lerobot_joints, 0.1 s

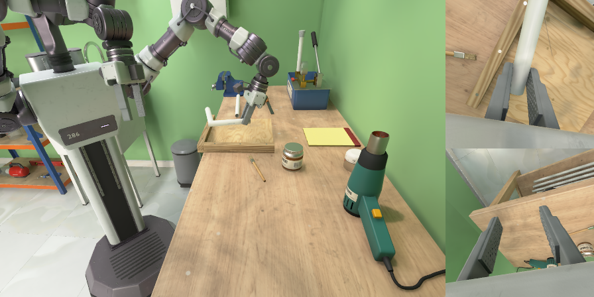R joints 150 -11 -103 91 -72 45 153, 408 96 254, 25 -10 -96, -59 77 -23, 56. L joints -31 143 -19 88 -24 68 -174, 401 484 101, -19 -35 -92, -87 49 0, 21. Torso joints 642. Camera 1027 -64 495, -70 49 -52, 61 79 -7
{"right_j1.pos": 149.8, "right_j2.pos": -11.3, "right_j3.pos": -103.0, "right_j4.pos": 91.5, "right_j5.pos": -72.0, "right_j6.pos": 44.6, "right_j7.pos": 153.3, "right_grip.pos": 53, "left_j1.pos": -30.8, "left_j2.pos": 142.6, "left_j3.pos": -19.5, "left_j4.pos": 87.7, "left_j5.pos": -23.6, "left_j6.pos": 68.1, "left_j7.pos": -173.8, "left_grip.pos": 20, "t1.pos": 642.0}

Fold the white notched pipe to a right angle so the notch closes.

{"right_j1.pos": 149.8, "right_j2.pos": -11.4, "right_j3.pos": -103.0, "right_j4.pos": 91.4, "right_j5.pos": -72.0, "right_j6.pos": 44.6, "right_j7.pos": 153.3, "right_grip.pos": 53, "left_j1.pos": -36.7, "left_j2.pos": 145.7, "left_j3.pos": -29.4, "left_j4.pos": 84.9, "left_j5.pos": -4.8, "left_j6.pos": 67.7, "left_j7.pos": -174.4, "left_grip.pos": 0, "t1.pos": 642.1}
